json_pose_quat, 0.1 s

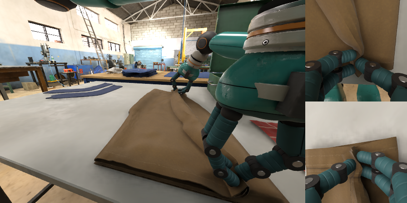R 727 -123 39, 48 29 -83, -28 -85 -46, 1, tips 0 -8 143, 12 9 144, -12 10 145. L 294 -114 32, 1 2 -100, -30 -95 -2, 0, tips 0 7 142, 12 -8 145, -12 -7 144. Base. Head 0 20. Camera 186 0 171, 94 0 -34, 0 -100 0
{"right": {"position": [0.727, -0.123, 0.039], "rotation": [0.198, -0.936, 0.194, -0.218], "gripper": 0.001, "thumb": [0.000, -0.008, 0.143], "index": [0.012, 0.009, 0.144], "middle": [-0.012, 0.010, 0.145]}, "left": {"position": [0.294, -0.114, 0.032], "rotation": [0.010, -0.989, 0.150, -0.003], "gripper": 0.000, "thumb": [0.000, 0.007, 0.142], "index": [0.012, -0.008, 0.145], "middle": [-0.012, -0.007, 0.144]}, "base": [0.000, 0.000, 0.000], "head": [0.000, 0.348]}

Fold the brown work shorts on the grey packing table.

{"right": {"position": [0.726, -0.124, 0.039], "rotation": [0.188, -0.938, 0.193, -0.217], "gripper": 0.000, "thumb": [0.000, -0.004, 0.140], "index": [0.012, 0.005, 0.143], "middle": [-0.012, 0.006, 0.143]}, "left": {"position": [0.293, -0.116, 0.031], "thumb": [0.000, 0.004, 0.141], "index": [0.012, -0.006, 0.144], "middle": [-0.012, -0.005, 0.143]}, "head": [0.002, 0.349]}
